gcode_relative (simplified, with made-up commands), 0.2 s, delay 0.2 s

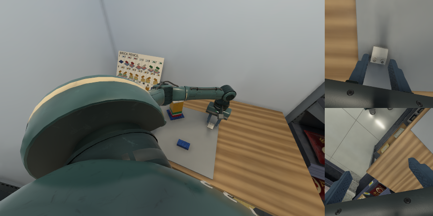R 346 -102 388, 0 0 -100, 0 100 0, 110. L 541 297 52, -1 0 -100, -44 90 0, 38. Base. Head 60 43. Camera 70 72 573, 36 63 -69, 87 -50 0

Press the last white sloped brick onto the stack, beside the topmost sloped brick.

T2 G91 G1 X0.1 Y-0.1 Z-6.1
